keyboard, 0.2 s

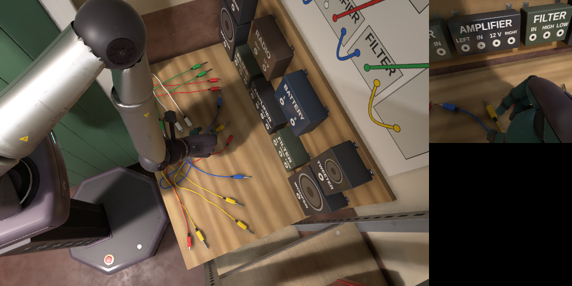R 3 819 305, 8 77 64, 99 0 -12, 12, tips 15 28 124, 15 66 125, 6 44 74, -10 40 66, -22 39 59. Base. Camera 892, 4 95 30, 100 -4 0

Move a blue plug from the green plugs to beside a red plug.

> a7 r2 s4 q8 x1
